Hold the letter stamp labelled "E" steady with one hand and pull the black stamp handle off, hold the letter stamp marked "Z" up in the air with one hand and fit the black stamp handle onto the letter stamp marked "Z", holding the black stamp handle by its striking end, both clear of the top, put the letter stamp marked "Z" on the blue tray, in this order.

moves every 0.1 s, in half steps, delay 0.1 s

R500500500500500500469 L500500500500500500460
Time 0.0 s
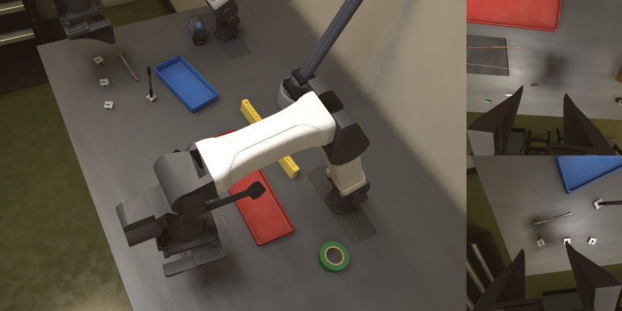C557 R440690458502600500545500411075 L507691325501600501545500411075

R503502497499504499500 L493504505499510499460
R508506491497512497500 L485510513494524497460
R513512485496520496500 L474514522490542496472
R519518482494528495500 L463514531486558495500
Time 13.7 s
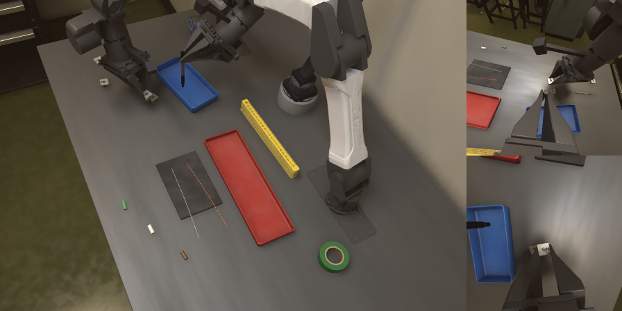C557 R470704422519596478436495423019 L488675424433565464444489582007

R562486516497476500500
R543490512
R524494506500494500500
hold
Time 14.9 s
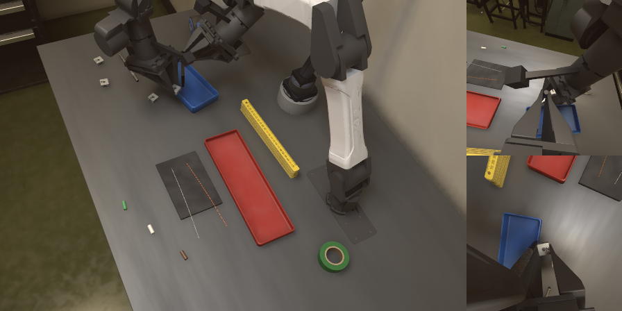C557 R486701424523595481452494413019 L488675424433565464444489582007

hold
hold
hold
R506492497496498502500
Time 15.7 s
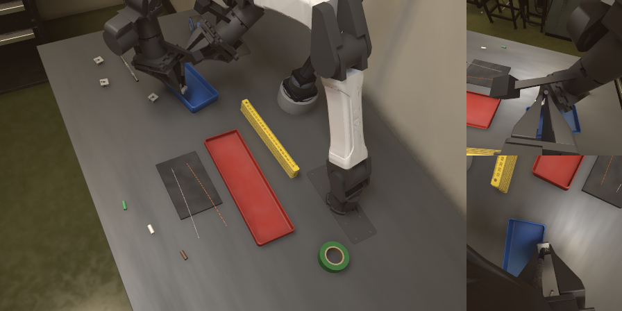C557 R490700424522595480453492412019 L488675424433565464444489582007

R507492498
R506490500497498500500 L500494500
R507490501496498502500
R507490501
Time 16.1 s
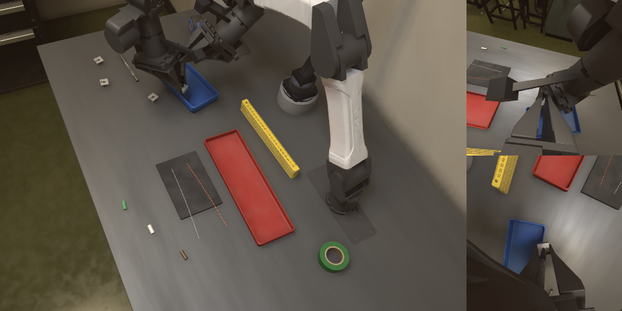C557 R490699424521596479453491412019 L489675424433565464444489582007

hold
R507492501
hold
R506492500 L500498500
R506488497497500494500 L503514500501500496500
R505484491497498492500 L506532500499500489500
R511474485494498489500 L514556502501502482500
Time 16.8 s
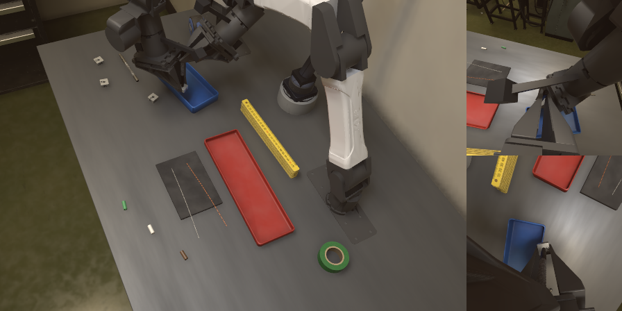C557 R490699424520596478453490412019 L488675423433565464444489582007

R513462480488498489500 L521578503500502473500
R513450477481500488500 L528600501500502465500
R517442472478500485500 L537616504499502456500
R521436468475498486500 L543630501499502450500
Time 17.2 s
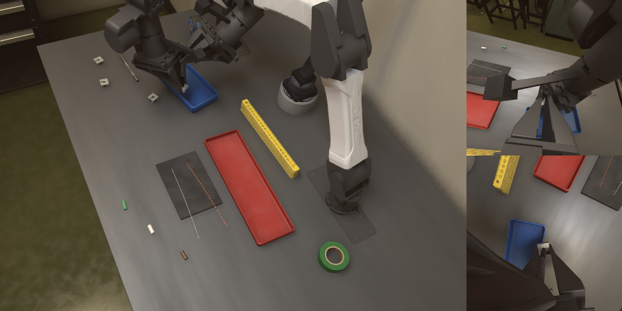C557 R490698424522595479453492412019 L489677424434566464444489582007

R522432466474498484500 L547640499499502445500
R521434468 L545636501
R520440469475500486500 L543626501499502450500
R516454477483498489500 L531594501500502465500
R512472487488498492500 L517558499499502480500
R503490497496498496500 L504514496498500496500
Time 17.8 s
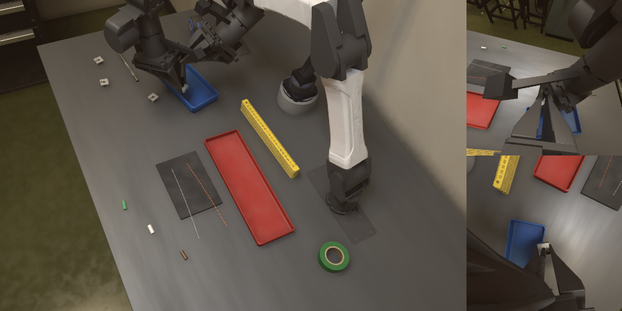C557 R490698424522595479453492412019 L489677424434566464444489582007

R500504506503498500500 L494482495499500507500
R503502503
R503498503501500499500 L500498500500500500500
R503498500500500497500 L503500500
R504498501 L500500497500500500500
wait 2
R504490496496498496500 L504516498500500494500
R505480491490500493500 L508534497501502487500
R509468484484500491500 L518560498500502476500
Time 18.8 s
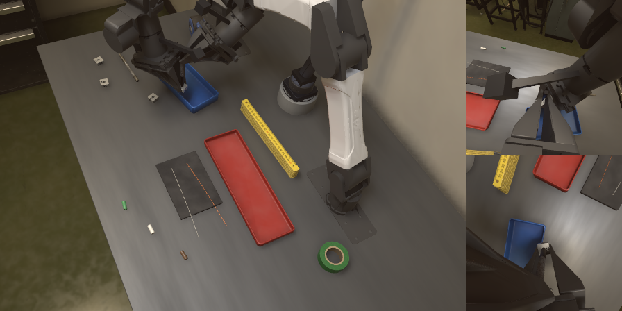C557 R489699424521595479453491412019 L488676423433564463444488582007

R515456478481500488500 L528586499500502465500
R517444475478498488500 L538610500499502456500
R523432469472498486500 L548634498499502445500
R524424468469498483500 L555650496500502438500
R525418463467498483500 L562662497500502432500
R527420465 L561660499500502435500
R524428468471498484500 L557646497500502441500
R520448475478498488500 L538606497499502456500
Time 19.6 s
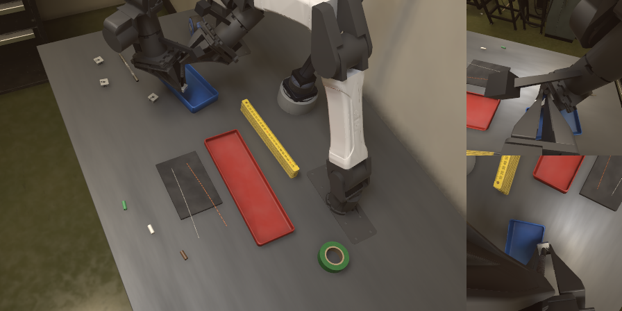C557 R489698424522595478453490412019 L489677424434566464445489583007

R512468484485498492500 L518560495499500475500
R505490494494500497500 L506516497498500493500
R503508503503498500500 L496478496499498507500
hold
R500502503501500499500 L500494497499500501500
R500500500499500499500 L501498499
hold
R503502500
hold
L500496497500500500519
R500500500 L500498497
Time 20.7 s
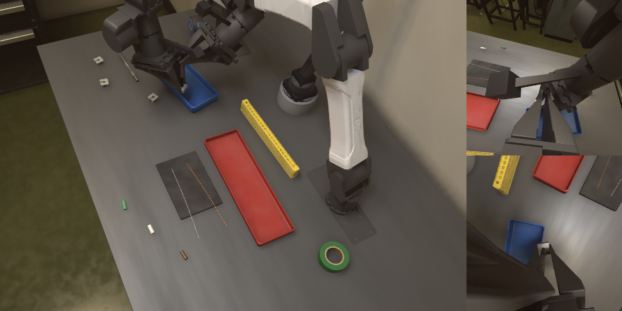C557 R489698424522595478453490412019 L488676423432564464444488582007

R499500499 L501500499
R497500497497500500500 L504500498
L506498500
L517496508
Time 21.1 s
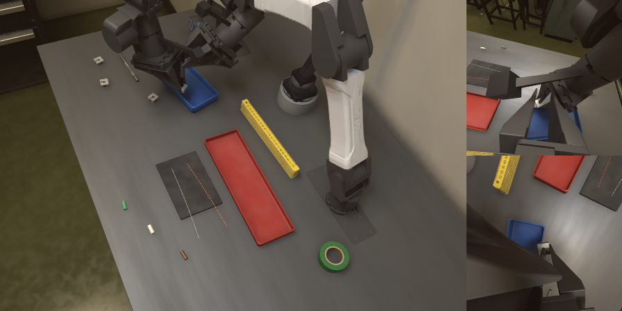C557 R489699424522595478453490412019 L489676423432564464445488582026

R501498499 L533490514500500503500
L559486510
R500498500 L575484495500500503524
R503498506499508499500 L578482462
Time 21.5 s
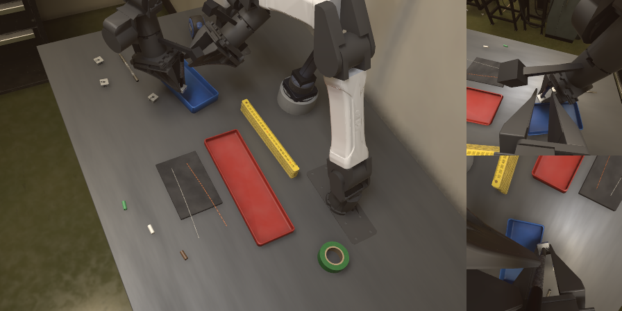C557 R489699424522595478454490412019 L493676425432564464445488582026

R506500511499518499500 L572482433501500501500
R511502521500530497500 L564484412
R512504525498536496500 L558488407
R514506529498538496500 L544492421
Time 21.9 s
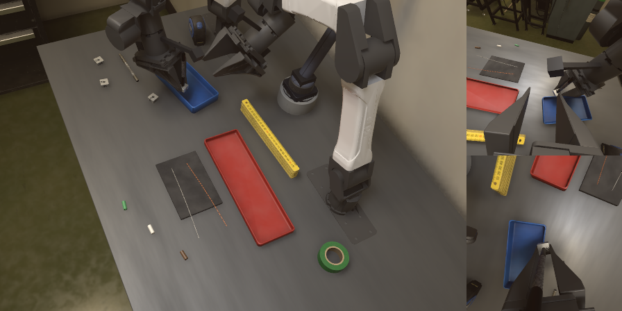C557 R490699426520595476446491416019 L506673416432564464445487582050

R514512532498540496500 L530496443
R516518536498536496500 L517498469
R515526538499530499500
R514526532499520499500 L503498494
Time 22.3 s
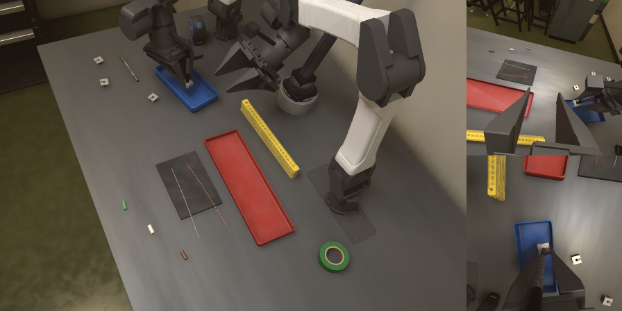C557 R492701431517595473429493430019 L512672405432564464445488582050

R510522522497512500500
R505512513497506500500
hold
hold
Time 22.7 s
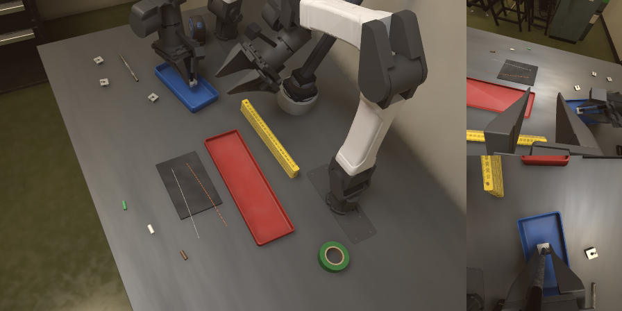C557 R494706436515595471423493437019 L512673405432564464445488582050

hold
R497512497500502500500
R497528497501504501500
R497536500503504503500
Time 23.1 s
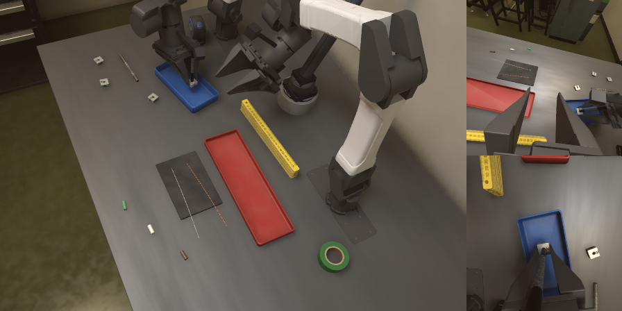C557 R495707436515595472422493437019 L512673405432564464445488582050

R497534500
R501526499501502501500
R503522497
R504516498
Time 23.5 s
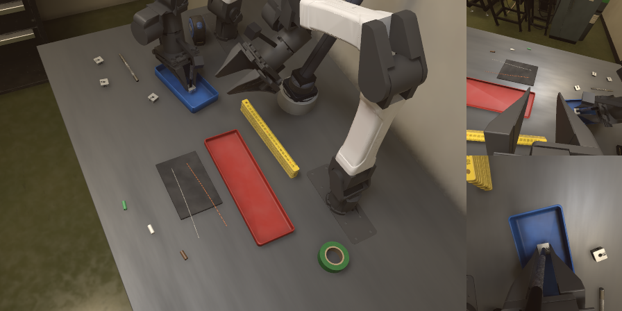C557 R494712437513595473421493439019 L512673405432564464445488582050

R501512499
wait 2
R501510501
hold
R501510501501500499510
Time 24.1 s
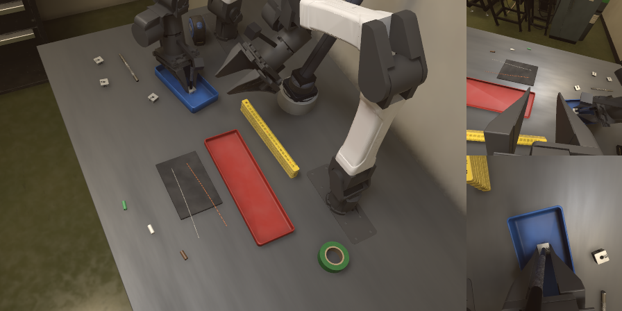C557 R494713436513595472421493439019 L512673405432564464445488582050

R500506500501500499507
R501504499
R501502499
R499500499500502500500
